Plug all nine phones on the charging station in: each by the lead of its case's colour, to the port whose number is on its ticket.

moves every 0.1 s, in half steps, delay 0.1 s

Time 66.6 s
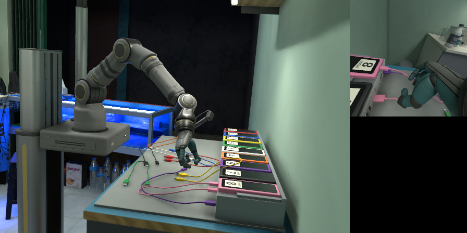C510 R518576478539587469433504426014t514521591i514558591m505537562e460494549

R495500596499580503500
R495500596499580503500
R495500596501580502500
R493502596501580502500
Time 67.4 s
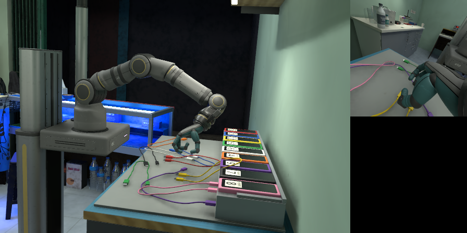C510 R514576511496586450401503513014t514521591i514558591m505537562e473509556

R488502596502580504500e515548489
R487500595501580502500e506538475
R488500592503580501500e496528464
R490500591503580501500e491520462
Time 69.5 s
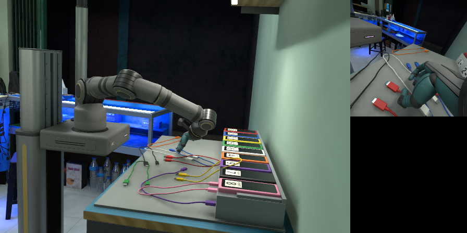C510 R508591566449586502505501600014t514521591i514558591m505537562e461523530

R454544497478506500500e467512469
R470544497484504499500e475520476
R488530497e490520487
R496514497e497514495
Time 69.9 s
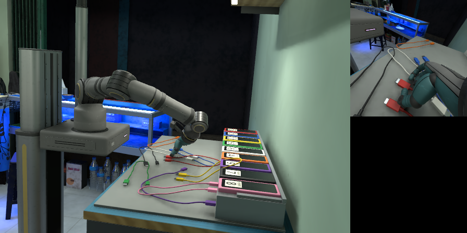C510 R502598565450586494508512599014t514521591i514558591m505537562e456525525

Ri500500501
Ri500500501
hold
R497504499
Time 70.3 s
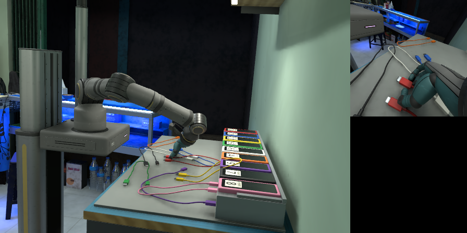C510 R502599565450586494509512599014t514521591i514558591m505537562e456526525

Ri500500501
hold
Rt500502500i500499501
Rt500505500i500496501
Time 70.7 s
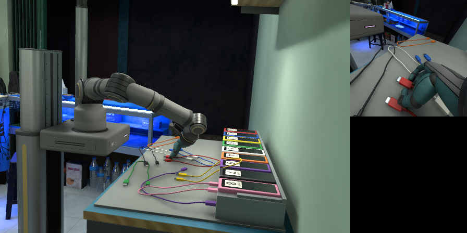C510 R502599565450586494509512599013t514521591i514557591m505537562e456526525

hold
Ri500496501
Rt500502500i500495500
hold
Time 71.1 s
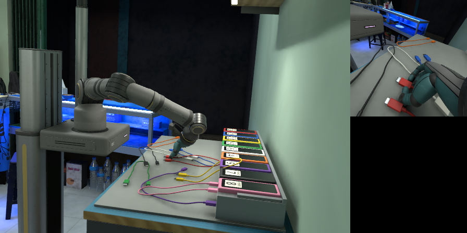C510 R502599566450586494509512599008t514525591i514555592m505537562e456526525

R497504495t500502500i500495500
hold
Rt500497500i500499500
Rt501501498i501497498
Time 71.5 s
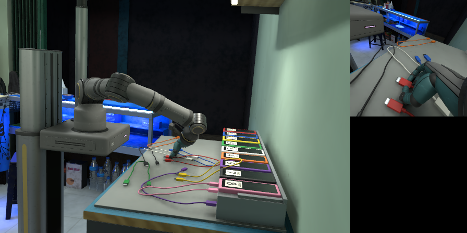C510 R502599566450586494509512599006t514526591i515553592m505537562e456526525

Rt501504497i501494497m500500497
Rt501507497i502492497
hold
Ri501493497m500500497
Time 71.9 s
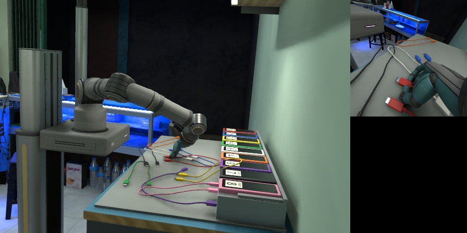C510 R502599565450586494509512599005t515527589i516552591m505537559e456526525

R500498500t500506498
R501482502m500500497
R505460506500496500500m500500497
R510440513501482502500t500504498i501495498
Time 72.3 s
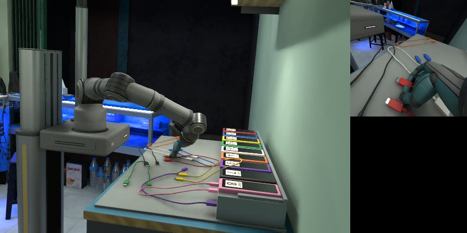C510 R502596565450586493508512599005t515527590i515552591m506537556e456524525

R517432521501464502500t500502499i500497499m500500498
R522438527503444501500m500501499
R524448533503430501500
R527460538503424501500
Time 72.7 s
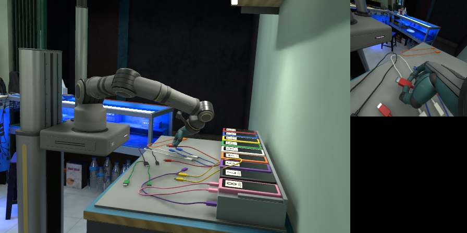C510 R505585569453586480479511597005t515527590i515552591m506538554e463522532

R531470543501422502500t500503499i501496498
R532480544501422502500i501497499m500500501
R533486546501420502500
R534492548502422504500
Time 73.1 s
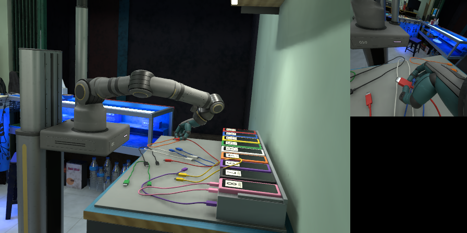C510 R511581576467586461436510577005t515527590i515552592m505538555e475523548

R536496547502422504500i500496498
R534500548502422504500t500504499i500495498m500500499e532494613
R533500546501422502500e520478617
R536498547501422502500t500505498i501494497e509474616
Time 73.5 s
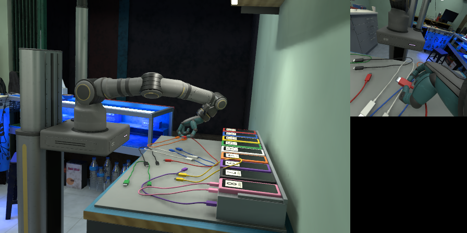C510 R518581585486586451408507538005t515527590i515551592m505538554e481523567

R536498547501422502500t500506498m500500499e500486602
R535496545501420502500
R535498545501420502500t500505498i501495497m500500499
R534498544501420502500t500502499i501497498
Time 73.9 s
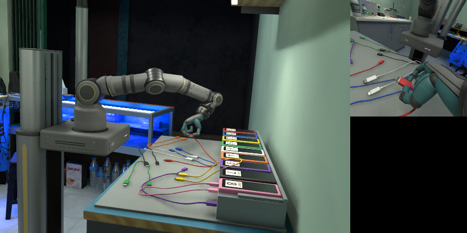C510 R525581593509586450401506491005t515527590i515551592m506538553e481522583

R534500544499422503500t500503499e487484553
R534502544499422503500m500500501
R534504544498422501500t500503499i500497499
R533512542499422503500
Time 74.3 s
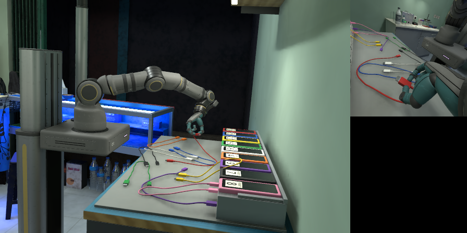C510 R532581601530586459416504446005t515527590i515552591m506538554e479519591

R532518540498420501500m500500501
R530528535498422501500
R529536528498422501500i501496498
R535540517498428501500t500504499
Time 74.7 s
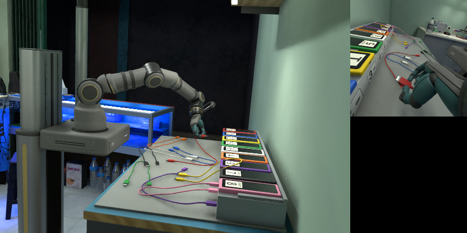C510 R538586609545586476450502413005t515527590i515552592m505538554e478515593

R545542507498438501500t500505498i501495497m500500499
R555536498500458500500i501494497
R556528493500478500500t500506497i501493497
R540516492t500507497m500500499
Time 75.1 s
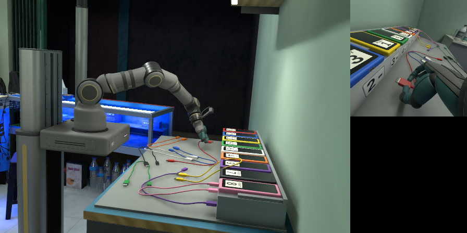C510 R547593610549587490478501402005t515527590i515552591m506538554e478517592

R522506494t500506498
Rt500505498i501495497
Rt500502499i500497498
Rm500500501
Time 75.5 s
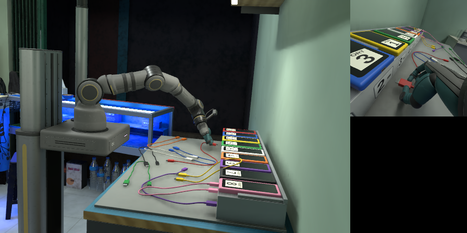C510 R550594609549586490479501402005t514527590i515552591m506538553e479519592

hold
Ri501497499
R505498497499500494500
R513500496496500487500
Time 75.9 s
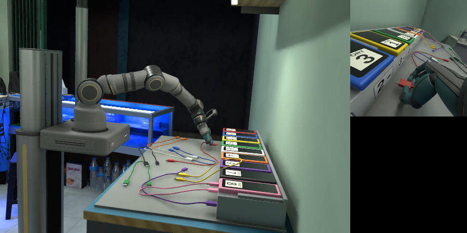C510 R550594609550586490479501402006t514526590i515552591m506538554e479519592

R520500495496500482500
R522500494495500485500
R517498494498500490500
R513498496
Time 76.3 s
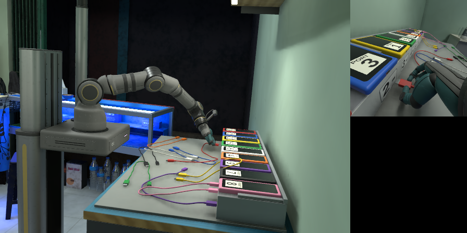C510 R554594609557581488479500402006t514526590i515552591m506538554e479521594

R509498496
R507500497
R505500497
hold
